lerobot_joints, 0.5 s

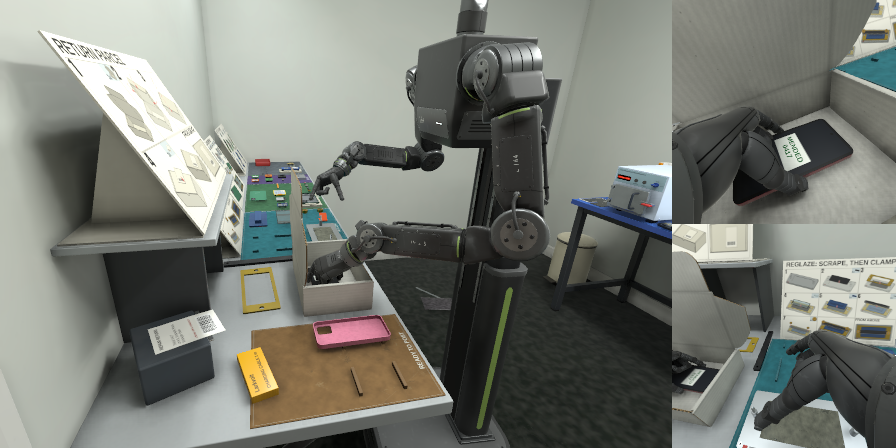R joints -27 29 6 127 53 -50 25, 369 -190 1009, 6 67 -74, 100 -9 0, 61, tips 13 -11 103, 13 89 104, 5 37 63, -8 34 56, -18 33 50. L joints -6 28 -37 104 5 -37 61, 401 83 872, 5 -47 -88, -100 -8 -1, 45, tips 12 -2 105, 13 -81 106, 5 -38 53, -9 -36 47, -18 -35 43. Torso joints 908. Base. Camera 484 883 1326, -13 -93 -35, -99 13 2
{"right_j1.pos": -27.3, "right_j2.pos": 28.7, "right_j3.pos": 5.5, "right_j4.pos": 127.3, "right_j5.pos": 53.2, "right_j6.pos": -49.7, "right_j7.pos": 24.9, "right_grip.pos": 75, "right_thumb_x.pos": 12.7, "right_thumb_y.pos": -10.6, "right_thumb_z.pos": 103.2, "right_index_x.pos": 12.9, "right_index_y.pos": 88.8, "right_index_z.pos": 103.9, "right_middle_x.pos": 4.8, "right_middle_y.pos": 36.5, "right_middle_z.pos": 62.9, "right_ring_x.pos": -8.3, "right_ring_y.pos": 33.9, "right_ring_z.pos": 55.7, "right_little_x.pos": -18.2, "right_little_y.pos": 33.1, "right_little_z.pos": 50.5, "left_j1.pos": -5.6, "left_j2.pos": 28.2, "left_j3.pos": -36.5, "left_j4.pos": 103.6, "left_j5.pos": 4.6, "left_j6.pos": -37.4, "left_j7.pos": 60.8, "left_grip.pos": 56, "left_thumb_x.pos": 12.4, "left_thumb_y.pos": -1.8, "left_thumb_z.pos": 104.6, "left_index_x.pos": 12.7, "left_index_y.pos": -81.2, "left_index_z.pos": 106.0, "left_middle_x.pos": 4.9, "left_middle_y.pos": -37.8, "left_middle_z.pos": 52.8, "left_ring_x.pos": -8.6, "left_ring_y.pos": -35.6, "left_ring_z.pos": 46.8, "left_little_x.pos": -18.2, "left_little_y.pos": -34.7, "left_little_z.pos": 43.0, "t1.pos": 908.5, "forward.pos": 0.0, "left.pos": 0.0, "turn_left.pos": 0.0}

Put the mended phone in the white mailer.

{"right_j1.pos": -27.3, "right_j2.pos": 28.7, "right_j3.pos": 5.5, "right_j4.pos": 127.2, "right_j5.pos": 53.2, "right_j6.pos": -49.7, "right_j7.pos": 24.9, "right_grip.pos": 76, "right_thumb_x.pos": 12.5, "right_thumb_y.pos": -10.3, "right_thumb_z.pos": 103.3, "right_index_x.pos": 13.5, "right_index_y.pos": 89.0, "right_index_z.pos": 104.3, "right_middle_x.pos": 4.8, "right_middle_y.pos": 36.5, "right_middle_z.pos": 62.8, "right_ring_x.pos": -8.5, "right_ring_y.pos": 34.0, "right_ring_z.pos": 55.6, "right_little_x.pos": -18.1, "right_little_y.pos": 33.2, "right_little_z.pos": 50.5, "left_j1.pos": -5.7, "left_j2.pos": 27.7, "left_j3.pos": -36.5, "left_j4.pos": 102.5, "left_j5.pos": 4.1, "left_j6.pos": -36.5, "left_j7.pos": 60.8, "left_grip.pos": 64, "left_thumb_x.pos": 12.2, "left_thumb_y.pos": 4.0, "left_thumb_z.pos": 104.5, "left_index_x.pos": 12.6, "left_index_y.pos": -86.0, "left_index_z.pos": 104.7, "left_middle_x.pos": 4.9, "left_middle_y.pos": -37.3, "left_middle_z.pos": 53.5, "left_ring_x.pos": -8.9, "left_ring_y.pos": -35.0, "left_ring_z.pos": 47.3, "left_little_x.pos": -17.8, "left_little_y.pos": -34.7, "left_little_z.pos": 43.1, "t1.pos": 908.5, "forward.pos": 0.1, "left.pos": -0.2, "turn_left.pos": 0.0}
